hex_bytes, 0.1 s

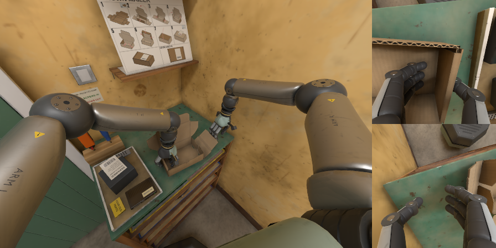R 202 552 538, -10 99 -5, -87 -11 -47, 46, tips 0 -32 145, 23 30 147, 0 31 147, -23 31 146. L -106 603 367, -14 99 -3, -87 -13 -48, 39, tips 0 30 145, 23 -23 146, 0 -27 146, -23 -28 146. Base. Head -16 41. Camera 1466, 0 66 75, 100 0 0

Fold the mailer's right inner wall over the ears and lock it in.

80686E7938B780A801A26800800800800800800800800800800800800800800800800800800AC38008008008007F27FF800800800800800800800800800800800
